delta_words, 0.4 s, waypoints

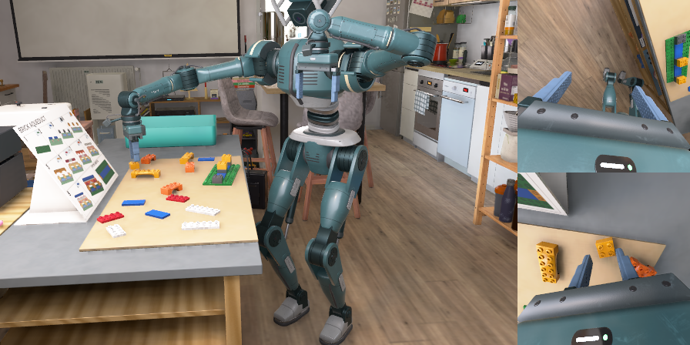R -462 435 1675, 2 100 -1, -45 2 89, 44. L 166 185 1382, -1 100 0, -76 -1 65, 110. Base. Camera 487, 0 29 96, 100 2 0

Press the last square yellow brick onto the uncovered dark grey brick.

R left 5 down 5 away 2 tipaway 0 L right 0 B500500500
